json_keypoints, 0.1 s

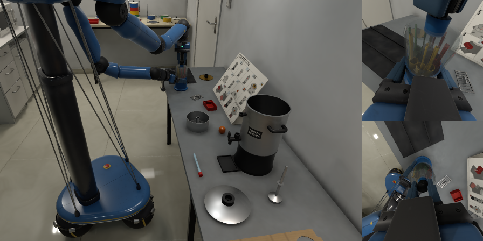R 648 33 952, 0 0 -100, 74 -67 0, 28. L 647 33 829, 92 -5 -39, -6 -100 0, 78. Base. Camera -358 -1117 1520, 55 62 -56, 76 -65 3
{"right": {"points": [647.7, 33.2, 1072.1, 630.3, 49.4, 952.1, 665.4, 17.3, 952.1]}, "left": {"points": [536.2, 39.3, 876.3, 643.8, -15.7, 829.3, 649.2, 82.2, 829.5]}, "base": [0.0, 0.0, 0.000]}

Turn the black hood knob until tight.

{"right": {"points": [647.2, 33.4, 1071.7, 640.2, 53.3, 951.6, 653.8, 12.7, 951.7]}, "left": {"points": [536.8, 39.5, 876.5, 644.5, -10.7, 829.2, 649.3, 77.5, 829.0]}, "base": [-0.1, -0.2, 0.000]}
